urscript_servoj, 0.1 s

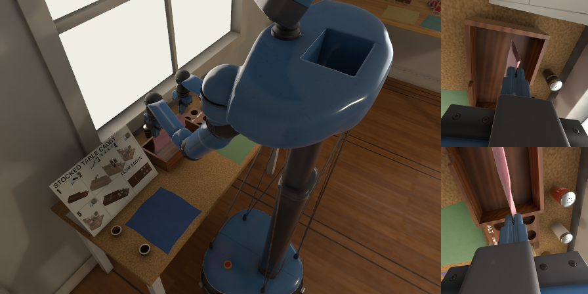R joints -5 22 82 -1 -97 -85, 592 -175 946, 13 0 -99, 99 -1 13, 2. L joints -21 27 73 -3 -94 110, 593 31 947, 12 0 -99, 99 0 12, 2. Torso joints 786. Base. Camera -260 778 2050, 36 -57 -74, -84 -55 1
servoj([-0.0842, 0.3780, 1.4399, -0.0111, -1.6927, -1.4820]) # right
rq_move(250) # right
servoj([-0.3638, 0.4797, 1.2810, -0.0453, -1.6438, 1.9259]) # left
rq_move(250) # left
set_torso([0.786])
set_base([0.000, 0.000, 0.0000])

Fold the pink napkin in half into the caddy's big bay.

servoj([-0.0790, 0.4397, 1.3063, -0.0091, -1.6089, -1.4860]) # right
rq_move(255) # right
servoj([-0.3507, 0.5469, 1.1296, -0.0498, -1.5487, 1.9165]) # left
rq_move(255) # left
set_base([0.000, 0.000, 0.0003])
